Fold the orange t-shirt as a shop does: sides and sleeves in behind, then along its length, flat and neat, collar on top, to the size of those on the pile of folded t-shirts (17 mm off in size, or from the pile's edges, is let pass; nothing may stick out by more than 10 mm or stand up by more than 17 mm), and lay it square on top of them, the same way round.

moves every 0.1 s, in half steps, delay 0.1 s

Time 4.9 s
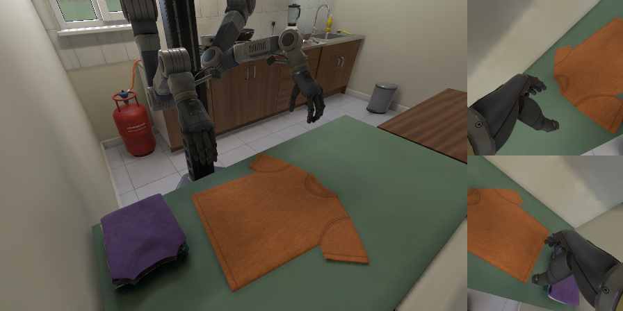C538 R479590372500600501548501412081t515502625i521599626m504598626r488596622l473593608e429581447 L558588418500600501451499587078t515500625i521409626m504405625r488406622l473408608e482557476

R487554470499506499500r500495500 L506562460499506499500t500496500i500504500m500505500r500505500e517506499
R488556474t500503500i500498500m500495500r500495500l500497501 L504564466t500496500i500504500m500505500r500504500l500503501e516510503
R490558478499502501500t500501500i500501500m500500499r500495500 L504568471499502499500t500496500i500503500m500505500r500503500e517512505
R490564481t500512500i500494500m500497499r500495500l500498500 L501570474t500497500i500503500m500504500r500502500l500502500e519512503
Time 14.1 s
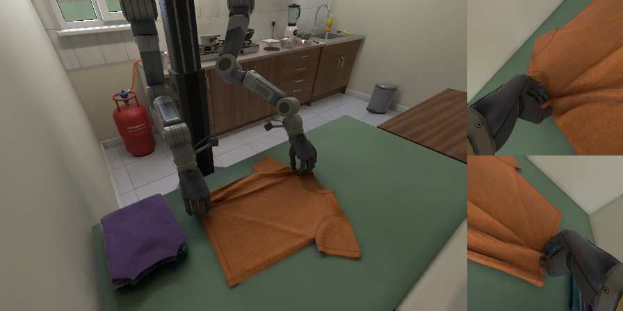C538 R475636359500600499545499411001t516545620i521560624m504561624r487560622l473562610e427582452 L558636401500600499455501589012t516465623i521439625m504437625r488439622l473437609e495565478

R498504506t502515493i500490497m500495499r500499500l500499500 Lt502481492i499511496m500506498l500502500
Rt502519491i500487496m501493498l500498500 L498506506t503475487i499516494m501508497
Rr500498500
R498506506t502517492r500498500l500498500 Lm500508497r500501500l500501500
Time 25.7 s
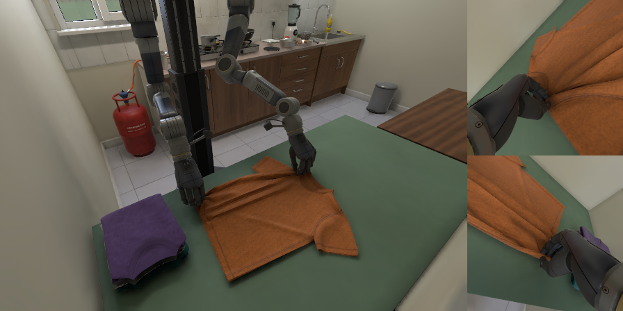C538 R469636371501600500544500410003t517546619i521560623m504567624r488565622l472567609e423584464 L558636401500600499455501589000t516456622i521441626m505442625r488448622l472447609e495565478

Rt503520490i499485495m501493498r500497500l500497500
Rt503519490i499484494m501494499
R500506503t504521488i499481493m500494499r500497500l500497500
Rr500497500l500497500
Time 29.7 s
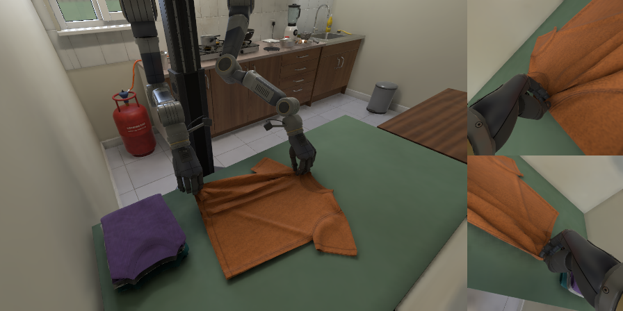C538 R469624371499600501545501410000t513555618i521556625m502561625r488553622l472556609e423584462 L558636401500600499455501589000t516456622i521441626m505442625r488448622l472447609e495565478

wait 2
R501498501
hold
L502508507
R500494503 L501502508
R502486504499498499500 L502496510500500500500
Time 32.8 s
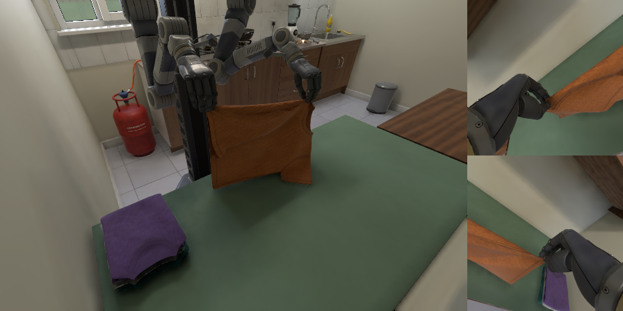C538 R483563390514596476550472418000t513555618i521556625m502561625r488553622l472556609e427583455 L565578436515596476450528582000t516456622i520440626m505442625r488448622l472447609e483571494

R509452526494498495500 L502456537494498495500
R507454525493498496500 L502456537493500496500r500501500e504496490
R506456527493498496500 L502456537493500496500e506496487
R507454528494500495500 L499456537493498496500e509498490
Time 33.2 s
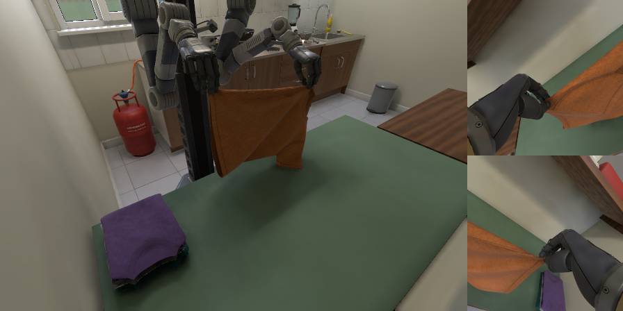C538 R485553395518594471551466421000t513555618i521556625m502561625r488553622l472556609e431582450 L566568444518594471450534580000t516455622i520440626m505442625r488449622l472447609e484572494

R506454529494500495500 L501456538493498496500e512500489
R503454530493498496500 L499456537491498495500e512496487
R503456530493498496500 L500456540494498495500
R505456531493498496500 L500458540494500495500
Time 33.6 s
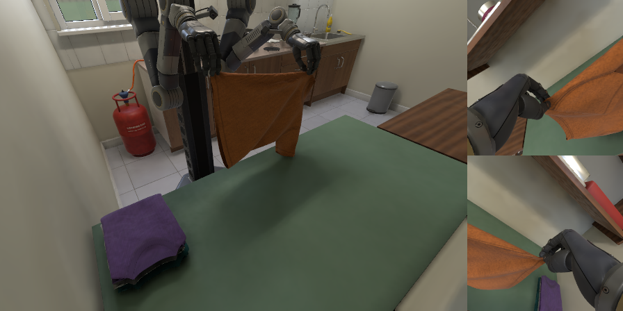C538 R487543401522592466550460423000t513555618i521556625m502561625r488553622l472556609e436579444 L566559452522591466451541577000t516455622i520440626m505442626r488449622l472447609e486571492

R503456532493498496500 L498458538493500496500
R502458531494498495500 L498458538493498496500
R502462528494498495500 L499462534493498496500
R500468524494500498500 L498468530494500498500
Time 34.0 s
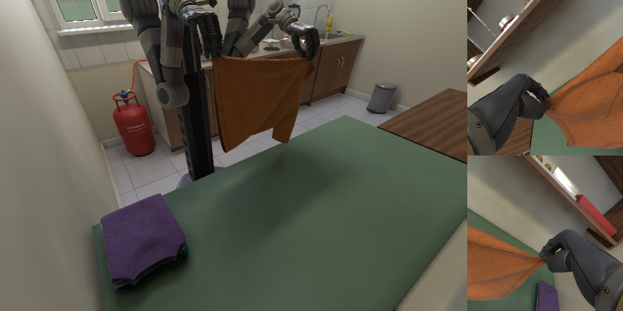C538 R488533408526589462549454426000t513555618i521556625m502561625r488553622l472556609e444574438 L566549459526589462451546574000t516455622i520440626m505442626r488449622l472447609e491570487

R500476518496500499500e531486498 L499476523497500497500
R501484514497500497500e532496521 L500484516497498497500
R499490510e523500523 L498492509
hold
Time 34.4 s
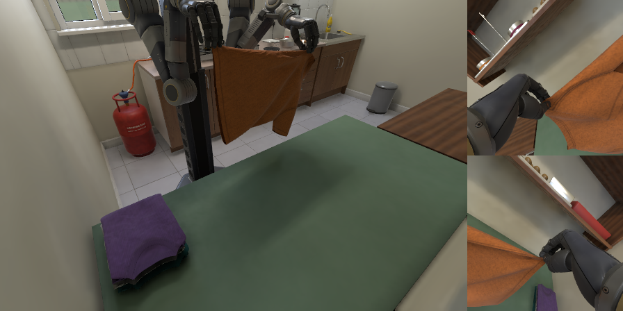C538 R488529411527587459548451427000t513555618i521556625m502561625r488553622l472556609e451571438 L566545463528587459452549572000t516455622i520440626m505442626r488449622l472447609e496569483

hold
hold
L499498501
R499500501
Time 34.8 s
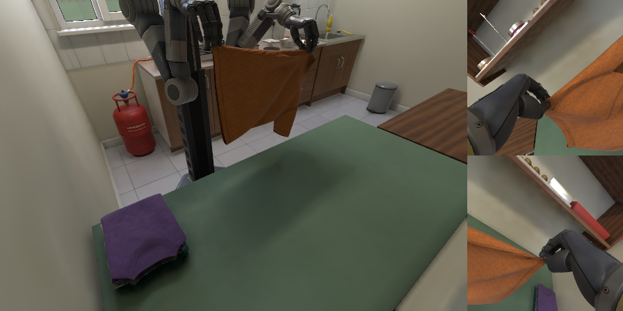C538 R488528411527587459548451427000t513555618i521556625m502561625r488553622l472556609e452571439 L566545463528587459452549572000t516455622i520440626m505442626r488449622l472447609e496568483

hold
hold
hold
hold
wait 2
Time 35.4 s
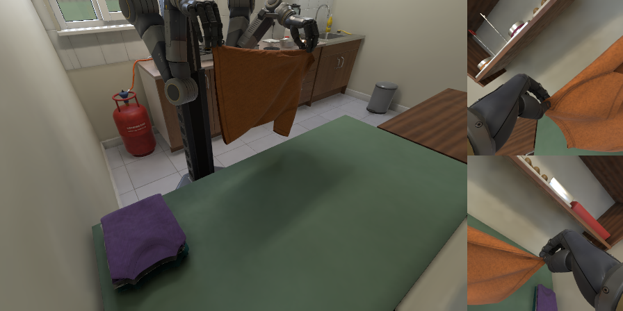C538 R488529411527587459548451427000t513555618i521556625m502561625r488553622l472556609e452571439 L566545464528587459452549572000t516455622i520440626m505442626r488449622l472447609e496568483

hold
B494500500
B480500500
B467500500
B463500499
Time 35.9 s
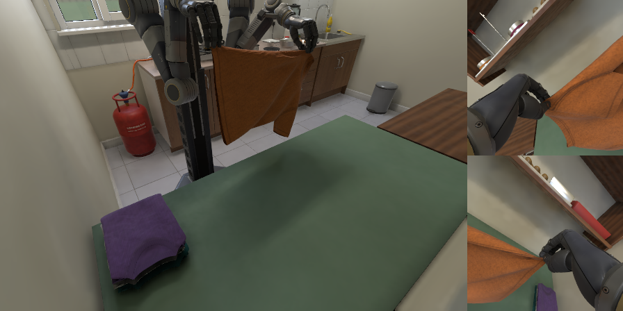C538 R487529412527588460548452427000t513555618i521556625m502561625r488553622l472556609e450571442 L565545465527587460452549573000t516455622i520440626m505442626r488449622l472447609e494568486

B471500499
B486500500
hold
hold
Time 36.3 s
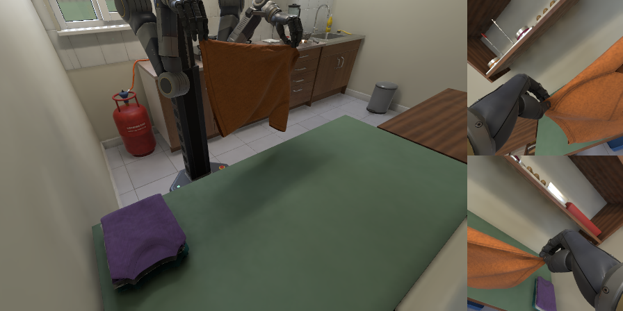C538 R477527427528587458548450428000t513555618i521556625m502561625r488553622l472555609e443571453 L555543480528586458452550572000t516455622i520440626m505442626r488449622l472447609e487568496

hold
hold
hold
hold
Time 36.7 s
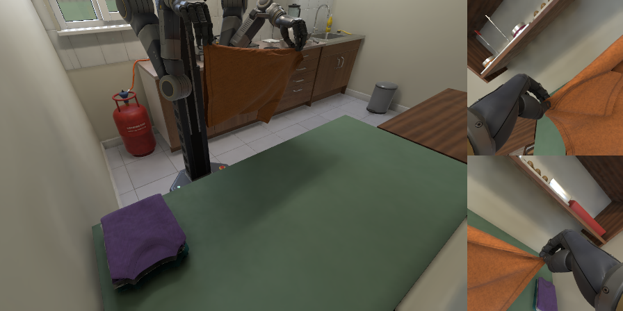C538 R481529422527588460548452427000t513555618i521556625m502561625r488553622l472555609e444571452 L559545474527587460452549573000t516455622i520440626m505442626r488449622l472447609e488568495

hold
hold
hold
hold
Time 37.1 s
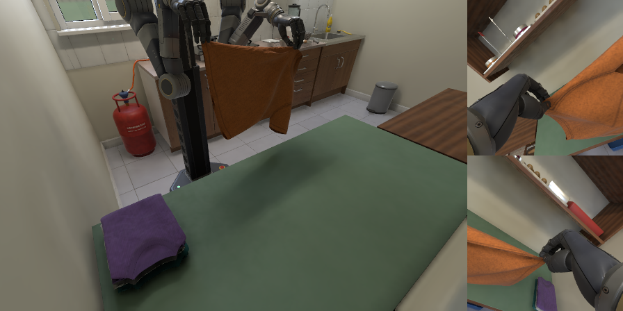C538 R480528424527587459548451427000t513555618i521556625m502561625r488553622l472555609e444571452 L557545476528587459452549572000t516455622i520440626m505442626r488449622l472447609e487568495

hold
hold
hold
hold
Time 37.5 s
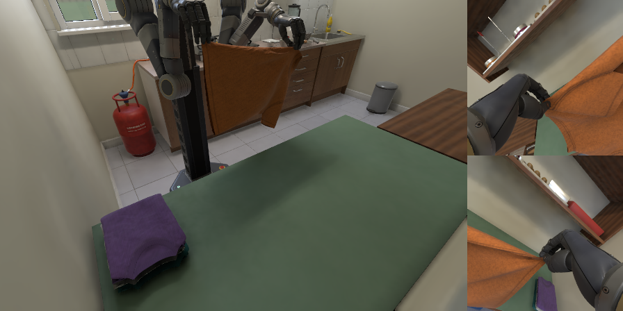C538 R480529424527587459548451427000t513555618i521556625m502561625r488553622l472555609e444571452 L557545476528587459452549572000t516455622i520440626m505442626r488449622l472447609e487568495

hold
R499506501 L499506501
R499512501501500501500 L499512501501500501500
R497520503 L499520501
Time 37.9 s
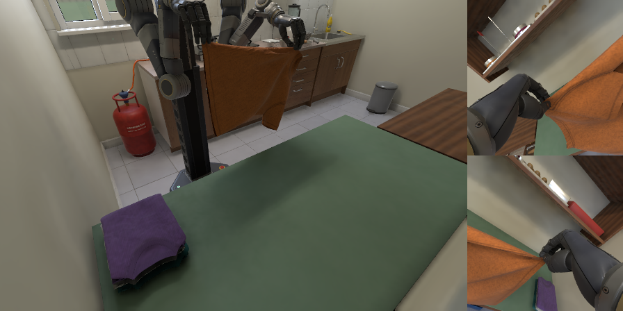C538 R480529424527587459548451427000t513555618i521556625m502561625r488553622l472555609e443572453 L558545476528587459452549572000t516455622i520440626m505442626r488449622l472447609e487569496

R499530501503500503500 L500530500503500503500
R501538499506500502500 L503538497506500502500
R503544497506500502500 L502544494506500502500
R502546494504500504500 L502546494504500504500e469508529
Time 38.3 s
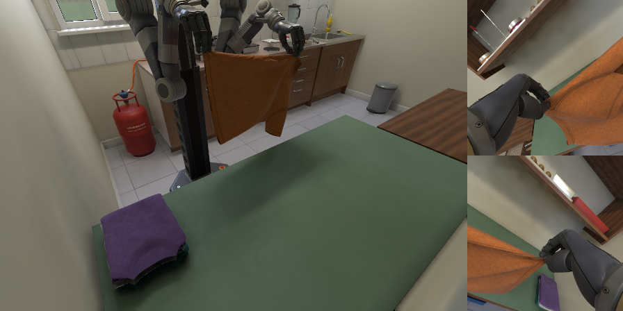C538 R480536423525589462549454426000t513555618i521556625m502561625r488553622l472555609e437577458 L558552476526589462451546574000t516455622i520440626m505442626r488449622l472447609e483572502

R502546494504500504500 L502546494504500504500
R502546494506500502500 L502546494507500504500
R502546494506500502500 L504546496507500504500
R504546493506500505500 L505548494506500505500
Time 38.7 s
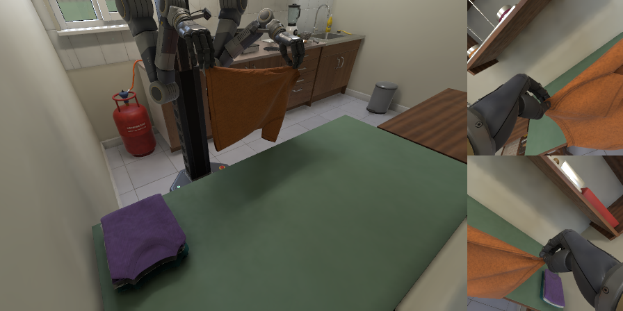C538 R481546422523591466550459424000t513555618i521556625m502561625r488553622l472555609e427582466 L559563474523591466450541576000t516455622i520440626m505442626r488449622l472447609e477573508

R507548493506500505500 L505548491506500505500
R509548490507500504500 L506548490507498504500
R508546488507500504500 L506546490507498504500
R508540485506500505500 L506540490507500504500
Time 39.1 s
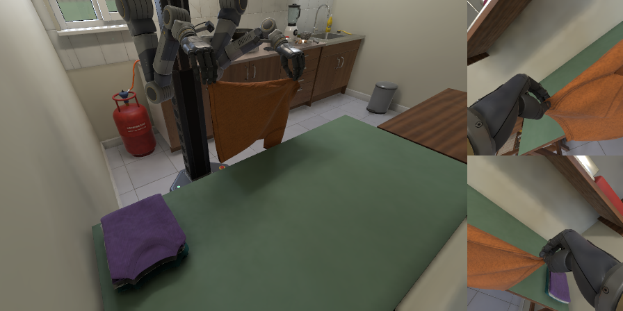C538 R482557420520594471552465422000t513555618i521556625m502561625r488553622l472555609e420584472 L560574472519594470448535578000t516455622i520440626m505442626r488449622l472447609e473573511

R510536485506500505500 L509534490507500504500
R513532482506500502500 L512530487507500504500
R514528478506500502500 L513526482504500504500
R517526475504498504500 L514524481504500504500
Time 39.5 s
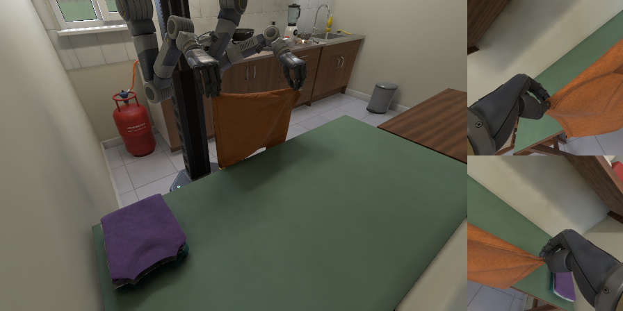C538 R485566416516596476553471420000t513555618i521556625m502561625r488553622l472555609e418584474 L562582469516596476447529580000t516455622i520440626m505442626r488449622l472447609e474574511

R520524472504500504500 L514524478506500502500e515496484
R522522469504500504500 L516522476506500502500
R523520465504500504500 L517518472504500504500
R526518462506500502500 L520516472504500504500
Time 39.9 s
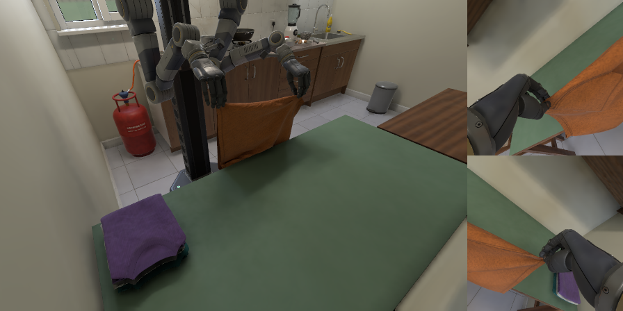C538 R489572410513597480554476419000t513555618i521556625m502561625r488553622l472555609e421583470 L565588464514597480446524581000t516455622i520440626m505442626r488449622l472447609e477573508

R527516460506500502500 L520514472506500502500
R526512462504500504500 L518510473506500502500
R521506468503500503500 L516506476503500503500
R514502478501500501500 L512502484501500501500
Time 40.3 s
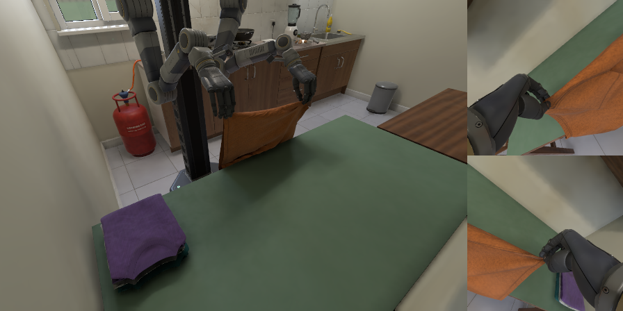C538 R495576401510598484555481418000t513555618i521556625m502561625r488553622l472555609e426581464 L570591457511598484446519582000t516455622i520440626m505442626r488449622l472447609e482572502

R509500487501500501500 L506498490501500501500
R504500493 L502498494
hold
R499498501
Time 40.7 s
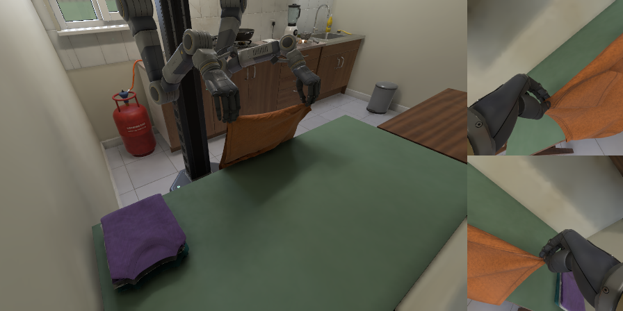C538 R498577397509599486555483418000t513555618i521556625m502561625r488553622l472555609e429580461 L572592454509599486446517582000t516455622i520440626m505442626r488449622l472447609e484570499

hold
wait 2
R497498503 L497498503
R497500503 L497500503
R497500503 L497500503
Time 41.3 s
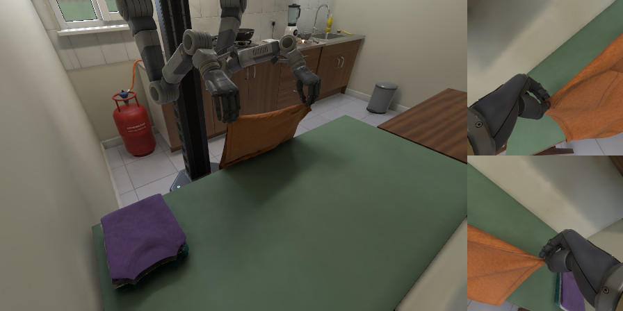C538 R498577397509598486555483418000t513555618i521556625m502561625r488553622l472555609e429580461 L572592454509598486446517582000t516455622i520440626m505442626r488449622l472447609e484570499

hold
hold
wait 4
R501502499 L500502500
R504508493 L503506497501500501500
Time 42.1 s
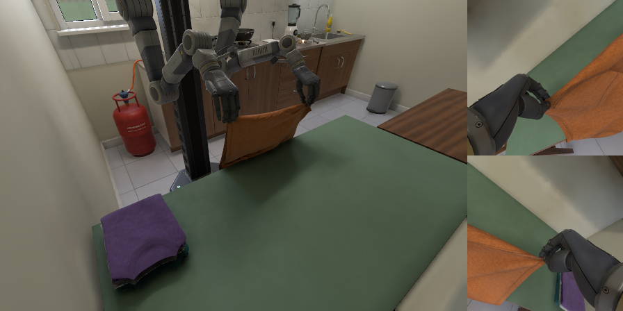C538 R498577397509598486555483418000t513555618i521556625m502561625r488553622l472555609e429580461 L572592454509598485446517582000t516455622i520440626m505442626r488449622l472447609e484570499

R508516488501500501500 L507512493
R510522485504500501500 L508518488503500503500
R513528479506500502500 L509522487506500502500e509490484
R516532476 L512524484e510490482
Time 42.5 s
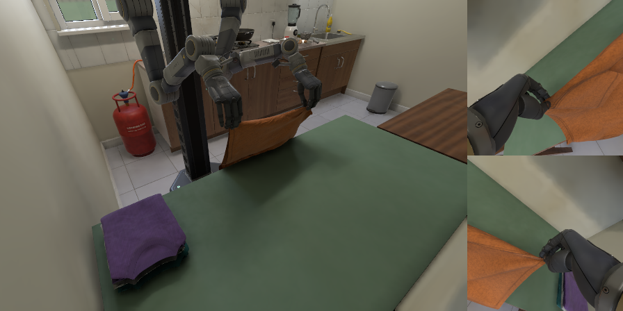C538 R500581393508599488555485418000t513555618i521556625m502561625r488553622l472555609e430579460 L573595452508599488445515583000t516455622i520440626m505442626r488449622l472447609e485570498

R517534475503500503500 L512526481503500503500
R517534475504500504500 L512528484504500504500
R517534475504500504500 L512526484506500502500
R517534475503500503500 L510526482504498501500
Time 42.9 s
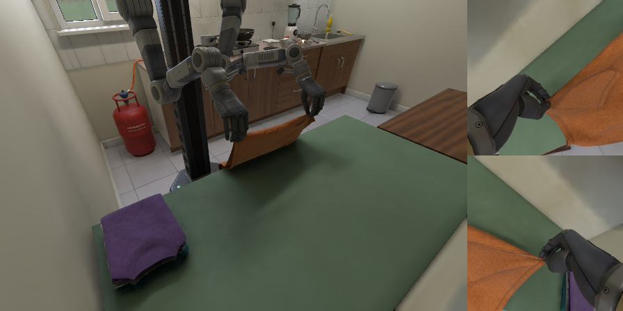C538 R504589388505599491555490417000t513555618i521556625m502561625r488553622l472555609e432578457 L576602448506599491445510583000t516456622i520440626m505442626r488449622l472447609e488568495

R517534475504500501500 L510526482503498503500
R517534475504500501500 L510526482504500504500
R517534475503500503500 L513526482506500502500
R517532475504500504500 L513526482503500503500
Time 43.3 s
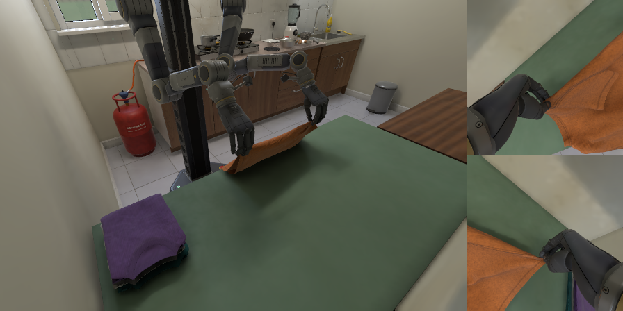C538 R508597382504600495556494417000t513555618i521556625m502561625r488553622l472555609e434576454 L579608444503600495445506583000t516456622i520440626m505442626r488449622l472447609e491567492

R516534476 L512526484503500503500
R516532476503500503500 L512526484504500501500
R516528479503500503500 L510522485504500501500
R513524482504500501500 L508518488503500503500
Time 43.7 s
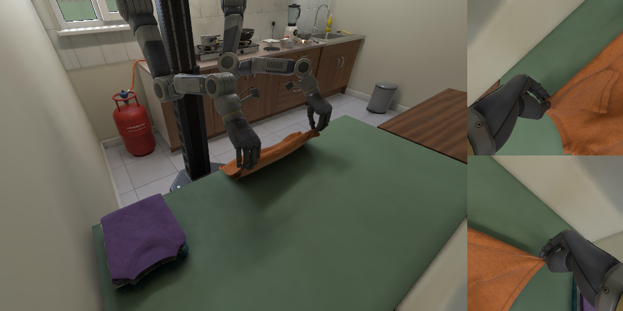C538 R511605376501600498556498417000t513555618i521556625m502561625r488553622l472555609e438573449 L581614440501600498445502583000t516456622i520440626m505442626r488449622l472447609e496565490

R508518488 L504512493
R504510493 L504508496501500501500
L501502499i499527488
hold
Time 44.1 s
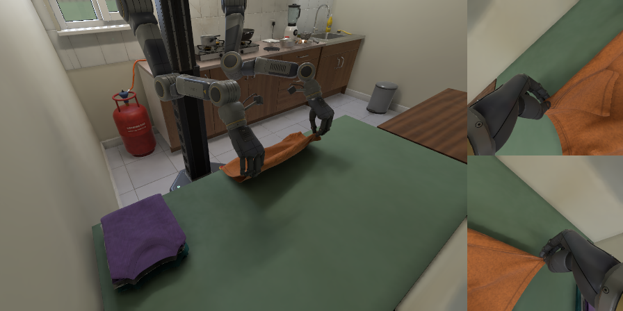C538 R513609373501600500556500417000t513555618i521556625m502561625r488553622l472555609e440570447 L583617438500600500444500583000t516456622i520440626m505442626r488449622l472447609e499564488

hold
Lm499514494l500501500
hold
Lt505464478
Li498527487r500501500
